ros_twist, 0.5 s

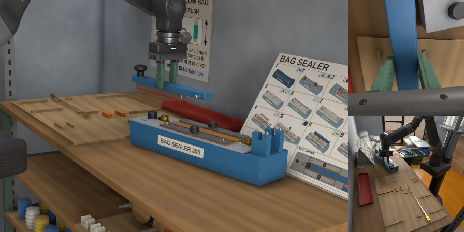R 621 -167 154, 0 0 -100, -99 15 0, 33. Base. Camera -607 -1275 461, 73 64 -24, 67 -75 4

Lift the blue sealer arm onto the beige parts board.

twist: {linear: {x: 0.092, y: 0.222, z: -0.039}, angular: {x: 0.01, y: 0.00, z: -0.08}}
gripper: {position: 0.000}
cmd_vel: {linear: {x: 0.000, y: 0.000}, angular: {z: 0.000}}
